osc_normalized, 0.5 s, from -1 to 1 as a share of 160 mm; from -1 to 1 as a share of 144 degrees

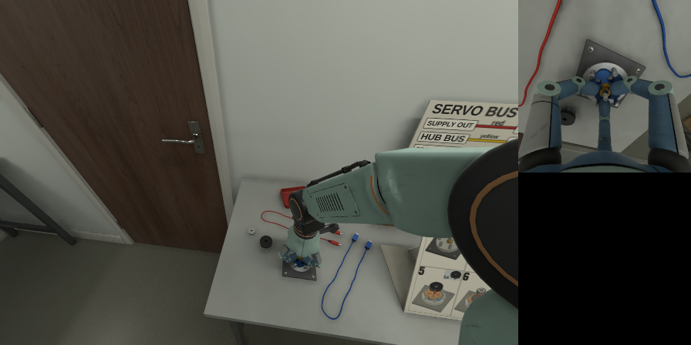R 361 136 34, 2 -4 -100, -99 11 -2, 21, tips 0 -18 132, 16 8 132, -16 9 132. Base. Camera 61 221 625, 74 10 -66, 13 -99 0

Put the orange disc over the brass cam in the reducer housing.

[0.003, 0.001, 0.198, 0.000, 0.000, 0.000, 0.68, 0.000, -0.007, 0.000, 0.000, 0.000, 0.000, 0.000, 0.000, 0.000, 0.000, 0.000, 0.000]
